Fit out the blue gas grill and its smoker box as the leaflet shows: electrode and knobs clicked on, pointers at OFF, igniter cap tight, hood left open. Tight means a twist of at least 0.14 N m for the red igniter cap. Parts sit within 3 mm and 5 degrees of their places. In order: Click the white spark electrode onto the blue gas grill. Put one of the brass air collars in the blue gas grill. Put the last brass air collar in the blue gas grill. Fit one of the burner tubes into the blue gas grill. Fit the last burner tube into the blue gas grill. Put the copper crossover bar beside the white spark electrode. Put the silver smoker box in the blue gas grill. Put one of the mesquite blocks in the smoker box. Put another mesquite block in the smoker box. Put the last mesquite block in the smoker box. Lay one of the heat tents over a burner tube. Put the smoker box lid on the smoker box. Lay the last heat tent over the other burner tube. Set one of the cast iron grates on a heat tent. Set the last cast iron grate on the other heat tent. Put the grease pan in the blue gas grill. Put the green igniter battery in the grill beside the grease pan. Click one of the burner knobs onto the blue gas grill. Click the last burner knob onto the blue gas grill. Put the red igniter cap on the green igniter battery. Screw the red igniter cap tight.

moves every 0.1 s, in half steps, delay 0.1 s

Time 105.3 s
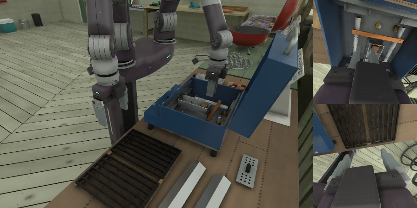C534 R463599374500600500448500415094e462480406 L563608430500600499448499415028e538499471

L577480581
L579494583
L581502583
L581506583
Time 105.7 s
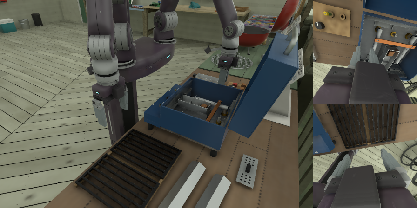C534 R463599374500600500448500415094e462480406 L579603447501600499448499414028e545495481

L579510585
L579516585500498498500
L579520583
L577522581
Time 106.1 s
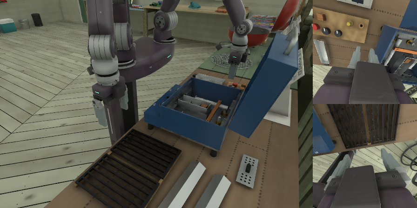C534 R463599374500600500448500415094e462480406 L596605464501600498449499414028e555497490

L579526581502500500500
L579528581
L577532581
L575534579
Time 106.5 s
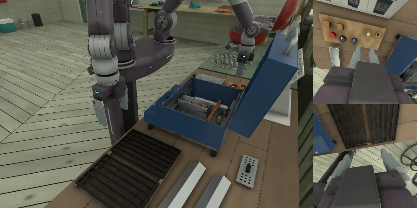C534 R463599374500600500448500415094e462480406 L612611482500600499449499414028e566504498

L572542574502500498500
L560560564
L546576550
L529570533
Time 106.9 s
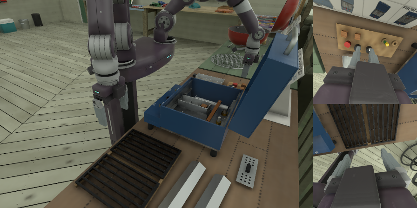C534 R463599374500600500448500415094e462480406 L627621497499600499449499414028e577516506

L515556521
L508538510
L502526504
hold
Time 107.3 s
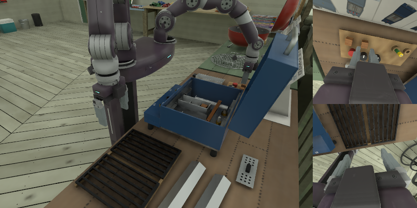C534 R463599374500600500448500415094e462480406 L631633502499600500449499414028e582527508

L498504500
hold
hold
hold
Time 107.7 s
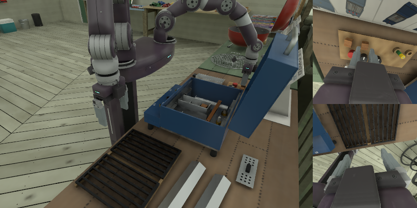C534 R463599374500600500448500415094e462480406 L631635502500600500449500414028e583529508

hold
hold
L498498500
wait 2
L498506500500498500516
L498514500
L500516500500498500500
L500516502
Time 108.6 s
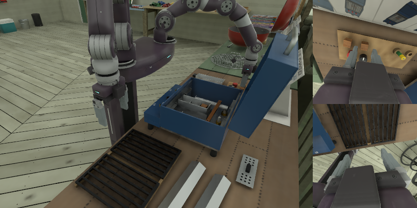C534 R463599374500600500448500415094e462480406 L631637502500600500450500413044e583530508

L498522502
L498526500
L498526500
L500522502
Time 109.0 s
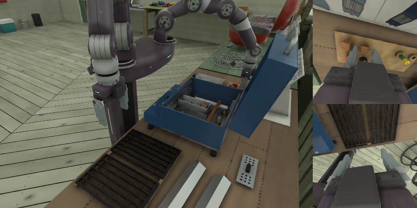C534 R463599374500600500448500415094e462480406 L631642502500600500450500413044e584534508

L498512502500498500500
hold
L498498500
hold
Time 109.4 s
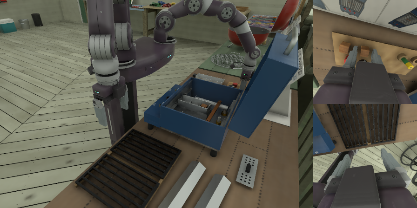C534 R463599374500600500448500415094e462480406 L631645502500600500451500413044e584537508

hold
L500498500500500500460
L500498500500500500460
L498498502500500500474
hold
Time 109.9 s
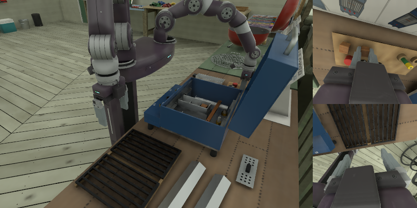C534 R463599374500600500448500415094e462480406 L632645502500600500451500413024e584537507

hold
hold
L500484500
L496464498
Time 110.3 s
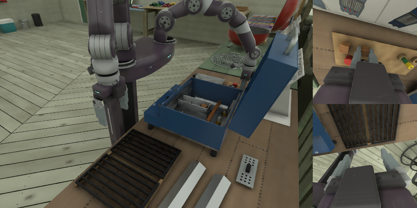C534 R463599374500600500448500415094e462480406 L631645502500600500451500413024e584537508

L484440489
L469424479
L449426462
L434436448
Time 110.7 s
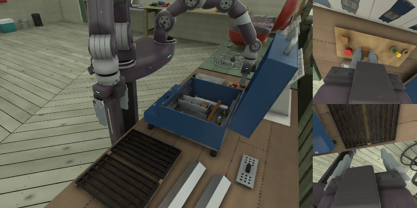C534 R463599374500600500448500415094e462480406 L627632498501600500451500413024e581526506

L424444441500502502500
L422444439
L422446439
L422448439
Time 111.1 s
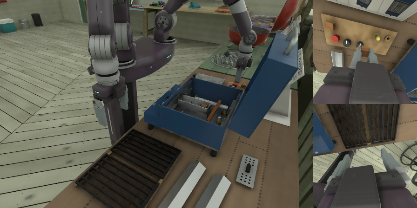C534 R463599374500600500448500415094e462480406 L612620485501600500451501413024e571510499

L420450439
L422450439
L420452439498502502500
L418454437
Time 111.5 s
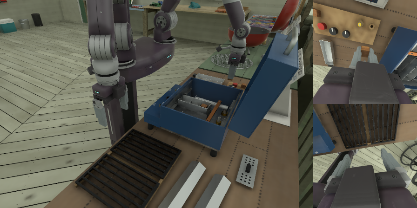C534 R463599374500600500448500415094e462480406 L596609472501600500450501413024e558499493

L418458437500502502500
L418464435500502502500
L416474433
L416484431498502502500
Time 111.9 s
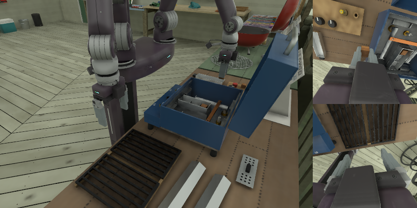C534 R463599374500600500448500415094e462480406 L579601457501600500449501414024e545492488

L416494429
L416502429
L416510429500502502500
L416514429
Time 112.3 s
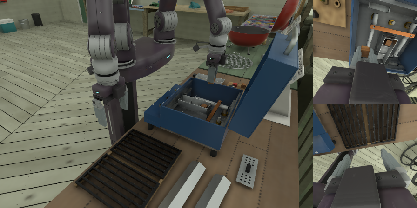C534 R463599374500600500448500415094e462480406 L561600442501600500449501414024e536491481

L420518431498502504500
L428526440
L449536460
L473540481
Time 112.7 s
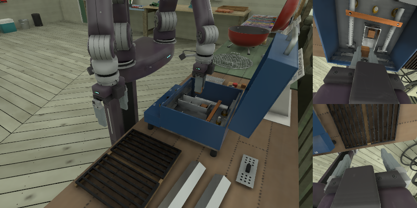C534 R463599374500600500448500415094e462480406 L546605427500600501448501415024e529495471

L488534496
L496524500
L500512502
hold
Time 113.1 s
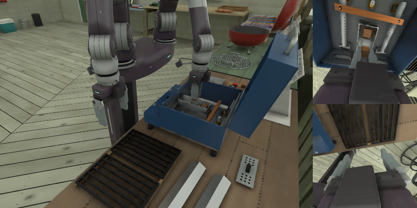C534 R463599374500600500448500415094e462480406 L543612426500600500448500415024e529500466

hold
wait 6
L500504504500500498500
L500508506
L498506504
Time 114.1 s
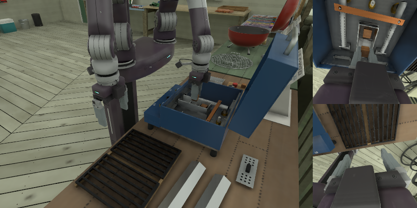C534 R463599374500600500448500415094e462480406 L543613426500600500448500415024e529500466

hold
hold
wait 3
L500502504
L500508504
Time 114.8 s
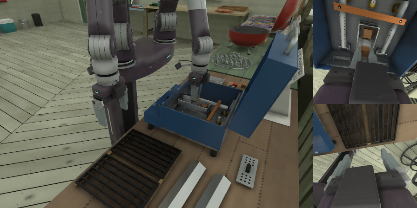C534 R463599374500600500448500415094e462480406 L543614426501600500448500415024e529501466

L500516502
L500524502
L500532502
L500530502
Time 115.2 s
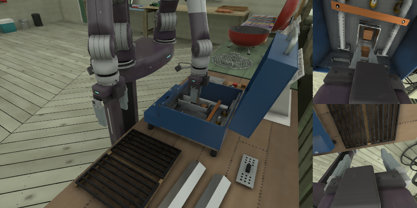C534 R463599374500600500448500415094e462480406 L543617426500600500448500415024e529503464

L500522502
L500510502
L500502502
hold
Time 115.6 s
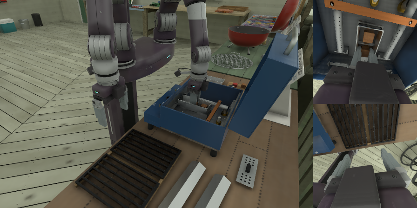C534 R463599374500600500448500415094e462480406 L543622426500600500448500415024e530507462

hold
L500500502500498500510
L500500502500498500505
L500498502500500500500
L500498502500500500497
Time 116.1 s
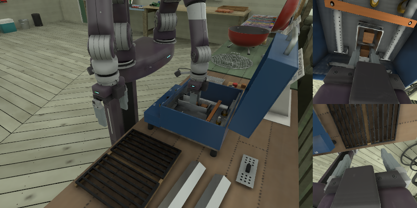C534 R463599374500600500448500415094e462480406 L543622426501600500448500414029e530507462

hold
hold
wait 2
L500488502
L500476502500500500503
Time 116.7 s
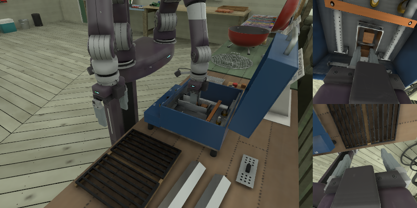C534 R463599374500600500448500415094e462480406 L543622426501600500448500414026e530507462

L500464504
L502454508
L517442525500502500500
L536436547
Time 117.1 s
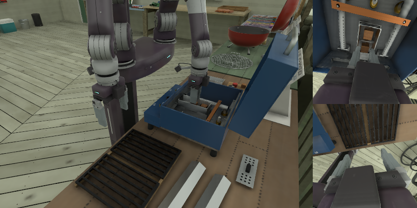C534 R463599374500600500448500415094e462480406 L543615426501600500448500414029e529502465

L556448564500502500500e518462561
Re500500498 L568466572500504500500
L573478577
L576484575502504498500
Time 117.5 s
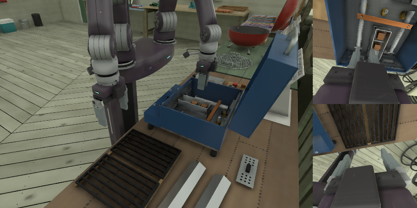C534 R463599374500600500448500415094e462481407 L554605439500600499446499416029e533493477

L578494575502504498500
L580500575500504498500
L582510573
L582516573502504498500
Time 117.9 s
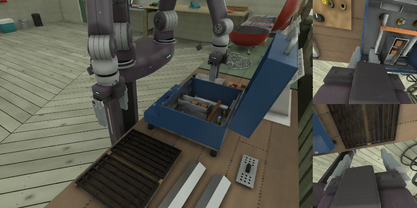C534 R463599374500600500448500415094e462480406 L570603454500600498444499417029e540491486

L584520571
L582524569502502498500
L582524567
L582526569500502498500
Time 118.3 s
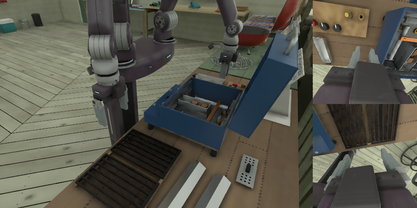C534 R463599374500600500448500415094e462480406 L587607469500600499442499419029e551495492

L582526569
L582528569502502498500
L580528569
L580530569502502498500
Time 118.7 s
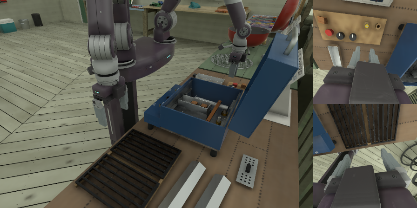C534 R463599374500600500448500415094e462480406 L605613484500600499441499419029e563502499

L578530569
L578530569
L580532569
L578534569502502498500
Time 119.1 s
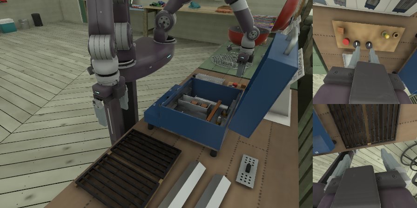C534 R463599374500600500448500415094e462480406 L621619498500600499440499420029e574512506

L572536564
L562540558
L541542539500500498500
L519544521
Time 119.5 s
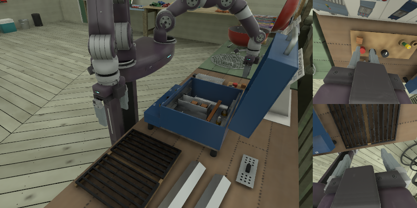C534 R463599374500600500448500415094e462480406 L637627512499600500439499421029e583526514

L504534506
L500524502
hold
hold
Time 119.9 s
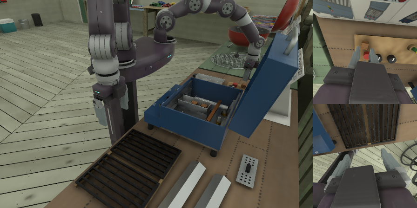C534 R463599374500600500448500415094e462480406 L639635514500600500439499421029e586533515

L498500500
L498500500
hold
hold
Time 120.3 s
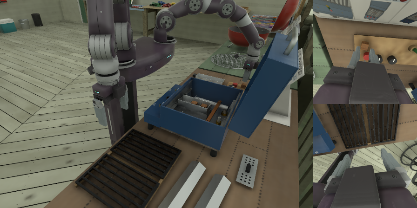C534 R463599374500600500448500415094e462480406 L639635514500600500439500421029e586534515

hold
hold
L498498500
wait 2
L498506500500500500515
L498514502
L498516502
L500516502
L498522502500498500500
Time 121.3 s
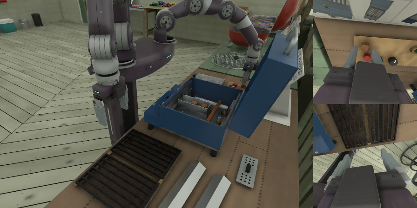C534 R463599374500600500448500415094e462480406 L639638514500600500439500421044e586536515

L498526502
L500526500
L498524500
hold
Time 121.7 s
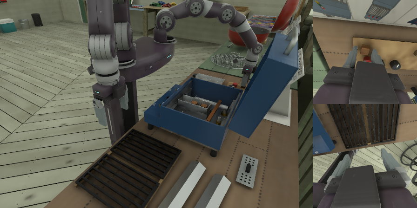C534 R463599374500600500448500415094e462480406 L639643514500600500440500420044e587541515

L498502500
hold
hold
hold
L500498502500500500460
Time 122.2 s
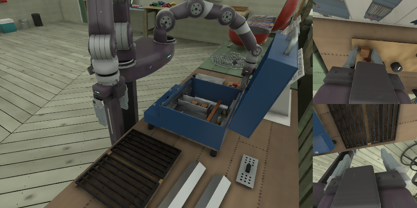C534 R463599374500600500448500415094e462480406 L639645514500600500440500420044e587542515

L500498502500500500460
L498498500500500500474
hold
L498498500
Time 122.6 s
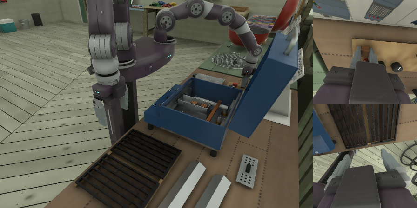C534 R463599374500600500448500415094e462480406 L639645514500600500440500420024e587542515

hold
hold
L498482500
L496464498
L478444485
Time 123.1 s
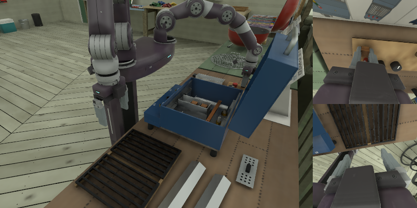C534 R463599374500600500448500415094e462480406 L639643514500600500440500420024e587541515

L455434470500500500500
L435434456
L424442445500498502500
L418446439
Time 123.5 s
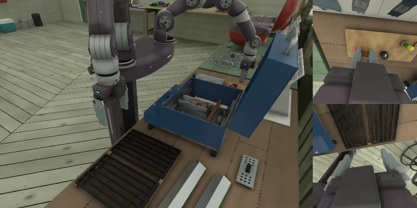C534 R463599374500600500448500415094e462480406 L629630507501600500440501420024e582525512

L416446439500498502500
L416448439
L416448437498498504500
L416452439498496504500e441448470
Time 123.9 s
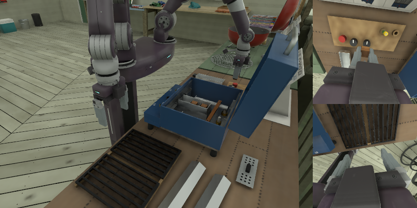C534 R463599374500600500448500415094e462480406 L612619493502600500441501419024e571509504

L416454439e437452472
L414454437500498502500e437456472
L414456437e435458474
L414458437500498502500
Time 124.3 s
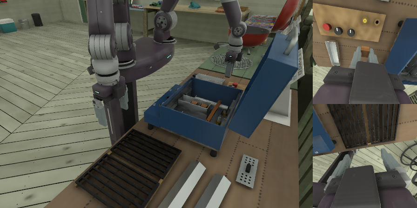C534 R463599374500600500448500415094e462480407 L595609479501600500443501418024e557498497

L412462437
L412468435498498504500
L410472435498498504500
L410478435
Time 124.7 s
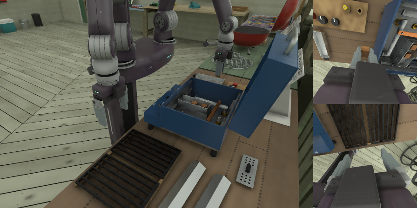C534 R463599374500600500448500415094e462480407 L576602465501600500444501417024e544491492

L408486433500498502500
L408494433
L408500433498498504500
L408506433498496504500
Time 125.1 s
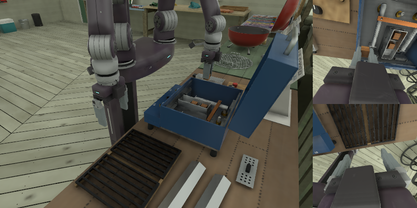C534 R463599374500600500448500415094e462480407 L557600450501600501445502416024e533488487

L410510435
L414516437498498502500
L422526445
L443538464
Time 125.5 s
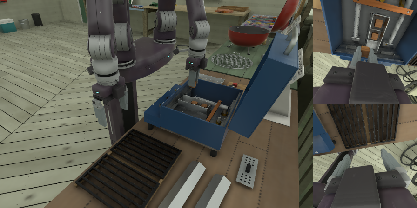C534 R463599374500600500448500415094e462480407 L539603436501600501447501415024e525491478

L469542483
L486536494
L496526500
L500512502
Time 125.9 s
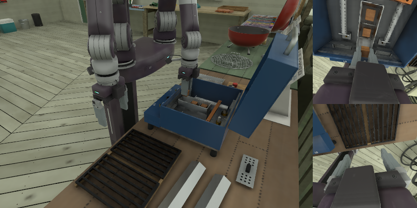C534 R463599374500600500448500415094e462480407 L533611432500600500447500415024e523496471

L500502502
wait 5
L502500502
hold
hold
hold
L502506504
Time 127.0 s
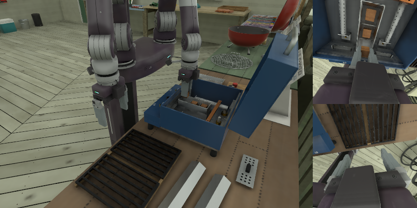C534 R463599374500600500448500415094e462480407 L533612432500600500447500415024e523497470

L502512504500498500500
L502508504
hold
hold
